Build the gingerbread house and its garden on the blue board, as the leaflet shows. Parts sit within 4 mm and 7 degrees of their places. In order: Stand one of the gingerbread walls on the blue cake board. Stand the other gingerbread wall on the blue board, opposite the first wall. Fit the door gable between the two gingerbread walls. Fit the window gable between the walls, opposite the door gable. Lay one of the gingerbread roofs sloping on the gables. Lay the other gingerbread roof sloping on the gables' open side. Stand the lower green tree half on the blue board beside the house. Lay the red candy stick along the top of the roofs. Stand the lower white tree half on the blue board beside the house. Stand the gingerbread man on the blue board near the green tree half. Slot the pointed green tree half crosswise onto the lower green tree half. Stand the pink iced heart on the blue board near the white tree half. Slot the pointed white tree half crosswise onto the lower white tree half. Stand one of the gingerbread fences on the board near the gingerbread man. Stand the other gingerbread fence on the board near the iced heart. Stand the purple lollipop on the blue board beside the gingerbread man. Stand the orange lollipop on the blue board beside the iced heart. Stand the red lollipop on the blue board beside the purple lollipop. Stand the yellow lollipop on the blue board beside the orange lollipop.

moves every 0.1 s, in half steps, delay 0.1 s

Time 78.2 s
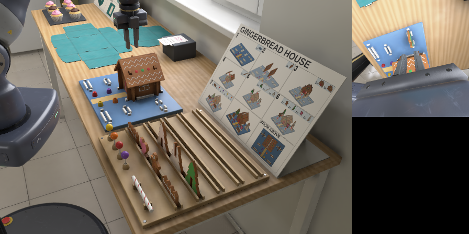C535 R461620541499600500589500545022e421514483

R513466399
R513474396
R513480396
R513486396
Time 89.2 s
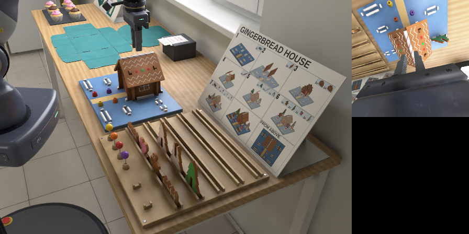C535 R469608515500600500458500591022e420503466

R521444429500534500500
R526466417500538500500
R529480411500538500500
R528494407498538501500
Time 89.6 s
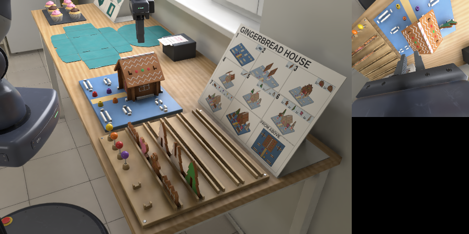C535 R475597500500600500482500598022e416498455

R529506406498538501500
R531516407500538500500
R531522407499538498500
R529528408499536498500
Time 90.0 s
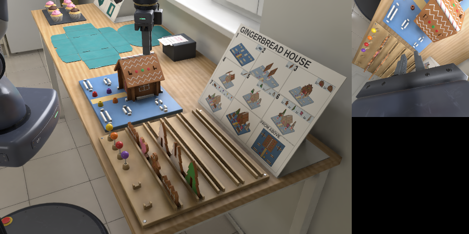C535 R481599479499600500512500599022e416496448

R528534407500536500500
R528538407500538500500
R529540408499538498500
R529540408499538498500
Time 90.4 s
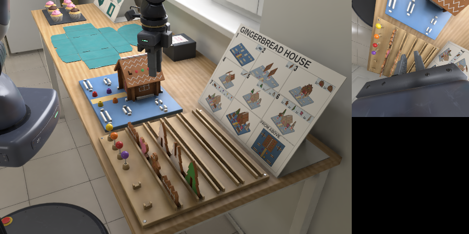C535 R488607459499600501539500592022e422497442

R529542408499538498500
R528542410500536500500
R529542408500536500500
R529542408499538498500
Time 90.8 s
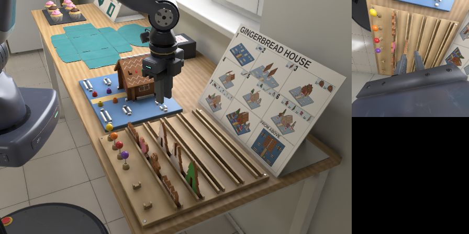C535 R495617440499600501564500577022e430501435

R528538410499538498500
R526534420499536498500
R522532431500536500500
R513524451500530500500
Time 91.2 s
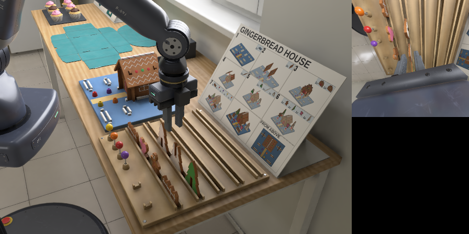C535 R501625421500600501583500556022e439507427

R508518469499520498500
R502508487499510498500
R499502496
hold
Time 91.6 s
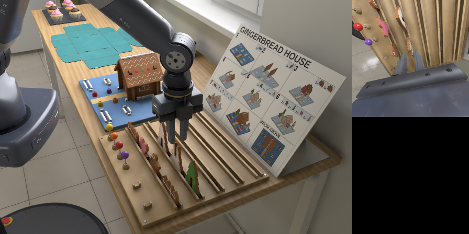C535 R503629415500600501590500544022e443510423

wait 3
R498500501
R497500503
hold
hold
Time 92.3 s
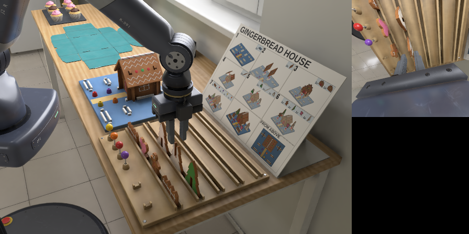C535 R502629416500600501589500545022e443510423

hold
R500516500
R500534500
R499546498
R499548498500500500492
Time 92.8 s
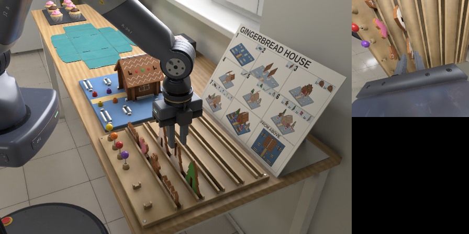C535 R503634416500600501589500545022e445512423

R497540500
R498526501
R497512500
R499502498
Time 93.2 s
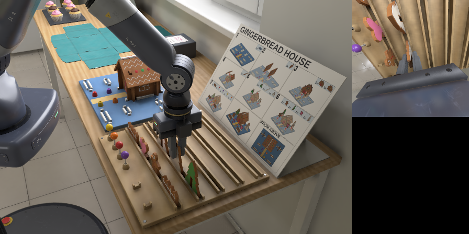C535 R502642416499600501589500545014e449516422

hold
R500498500500500500492
hold
R497498500
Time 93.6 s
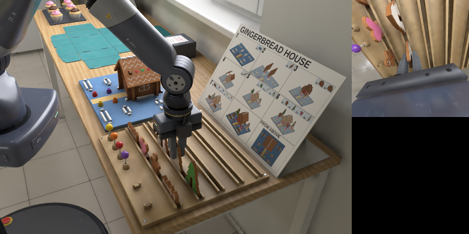C535 R503642416499600501589500545009e450517422

hold
hold
hold
R499488498
R499476498
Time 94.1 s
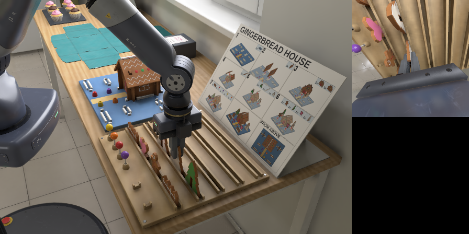C535 R502641416499600501589500545007e450517422

R499456498
R498438501
R498420501
R498412501
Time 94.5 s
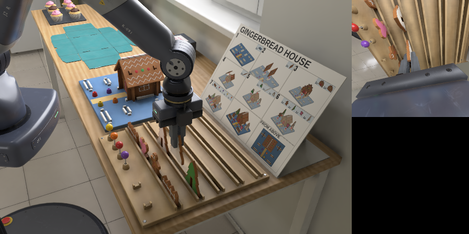C535 R503631416500600501589500545007e445512423

R495410510
R493414525
R489422549
R488438571
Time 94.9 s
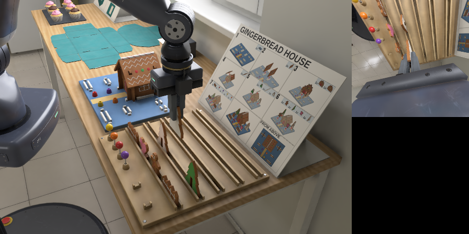C535 R502612420500600501589500545007e434504426

R484460585
R482480592
R482500595
R480514596
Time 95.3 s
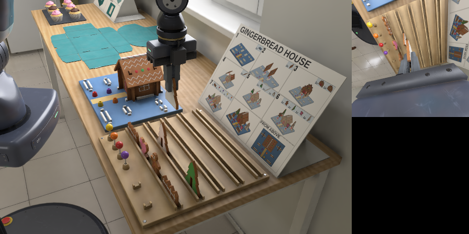C535 R499604439500600500589500545007e428500433

R480526596
R482536595
R482544595
R483548594
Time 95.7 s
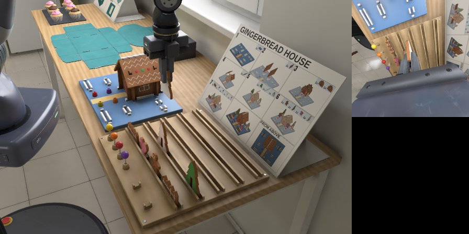C535 R495611460499600500589501545007e429501441

R482550595
R482548592
R484546585
R488542571
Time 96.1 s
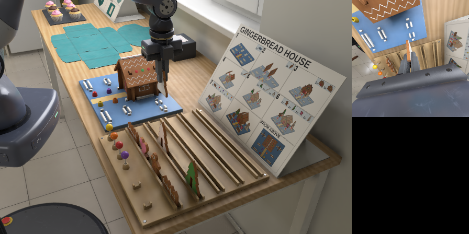C535 R491622481499600500589501545007e433506452

R488536550
R494528529
R496514511
hold
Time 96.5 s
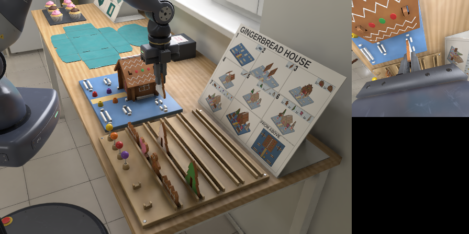C535 R489630491499600500589501545007e437511460

R499498498
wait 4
R499498496
hold
hold
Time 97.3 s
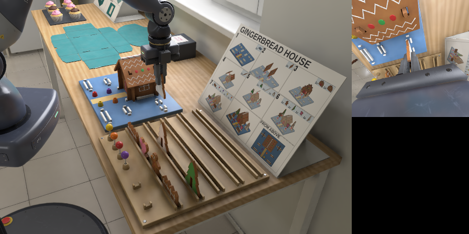C535 R489630491499600500589500545007e437511460

hold
R499512498
R497524500498500501500
R497530500
R499528498
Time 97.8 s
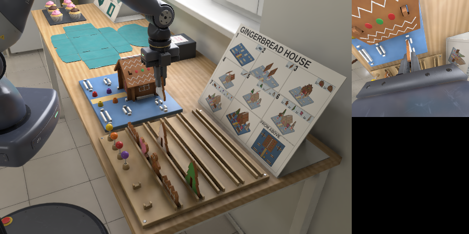C535 R489633491499600500589501545007e438513461

R497524497
R497518497
R499514498
R499514498
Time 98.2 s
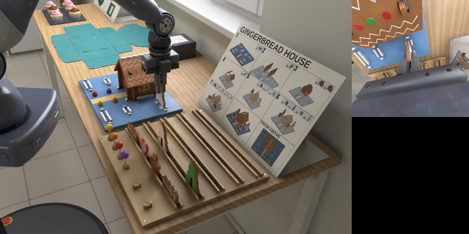C535 R489638491499600499589501545007e441515463

R499512498
R499508498500500500507
hold
hold
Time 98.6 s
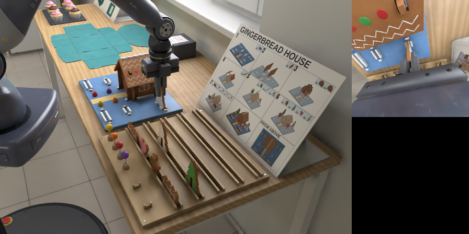C535 R489641491499600499589501545008e442517464

hold
hold
hold
hold
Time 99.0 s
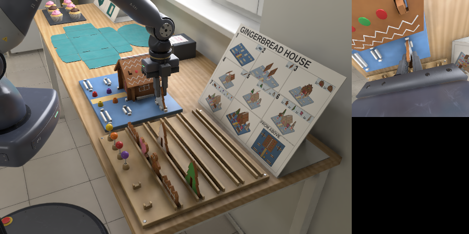C535 R489641491499600499589501545014e442517464

hold
hold
R499486498
R499468498
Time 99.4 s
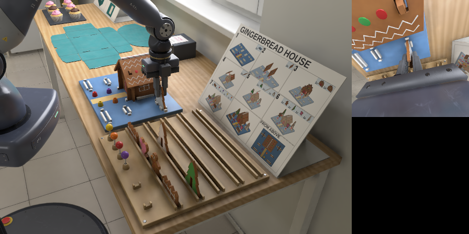C535 R489641491499600499589501545014e442517464

R499438498
R499416496
R498420486
R498436470500500500508
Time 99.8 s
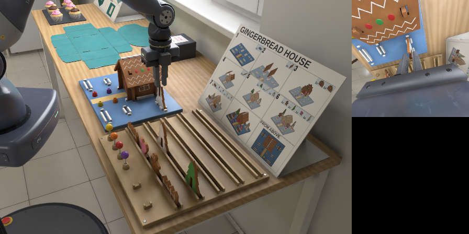C535 R489629491499600499589501545014e437511460

R500454445
R500466421
R498478403
R497486396
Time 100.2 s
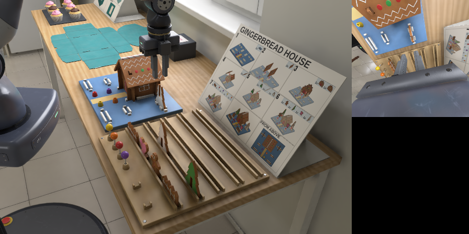C535 R489618480499600500589501545022e431504452

R497496396
R497504396
R499510395
R499514395
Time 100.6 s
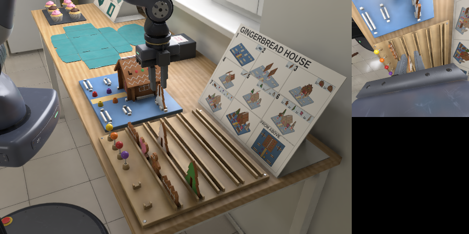C535 R489617457499600500589501545022e429501442

R499518395
R497524396499500498500
R497528396
R497530396
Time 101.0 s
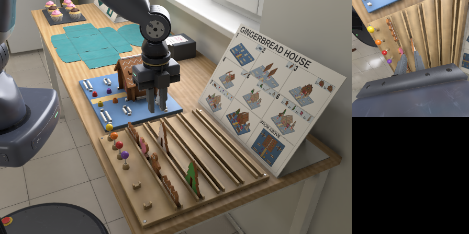C535 R489621435499600500589501545022e431501433

R498532406500500500500
R498530422
R498528443
R500522466
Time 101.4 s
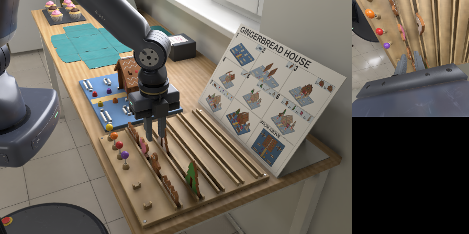C535 R489628415499600501589500545022e435505423

R498512486
hold
hold
hold
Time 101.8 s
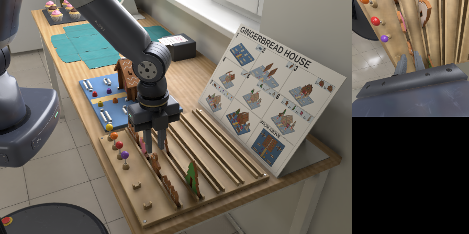C535 R489631410499600500589500545022e437506420

hold
hold
hold
R498500501
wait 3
R500514500
R500532500
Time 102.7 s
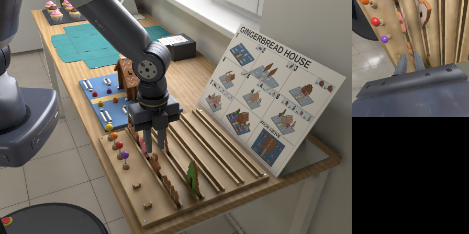C535 R489632410499600500589500545022e437506421

R500542500
R497544500500500500492
R497536500
R499524498
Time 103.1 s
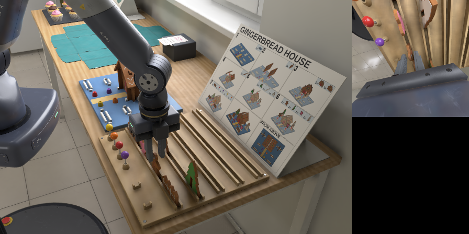C535 R489640410499600500589501545017e443511419

R499510498
hold
hold
R498498501500500500493
